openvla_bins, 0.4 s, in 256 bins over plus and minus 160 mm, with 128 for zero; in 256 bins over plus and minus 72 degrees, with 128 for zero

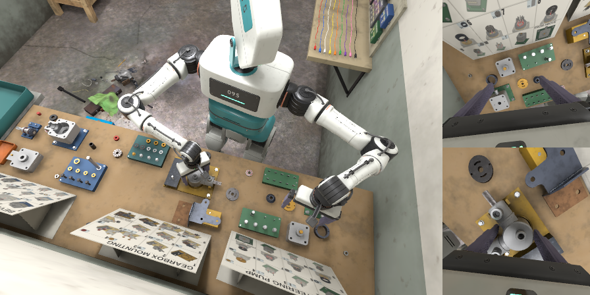R -115 135 1120, -2 47 88, -87 42 -24, 96. L 291 234 877, -2 47 88, -90 -40 19, 128. Base. Camera 1090, 2 -47 -88

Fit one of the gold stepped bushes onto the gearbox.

129 120 112 128 128 128 191 128 128 128 128 128 128 255 128 128 128
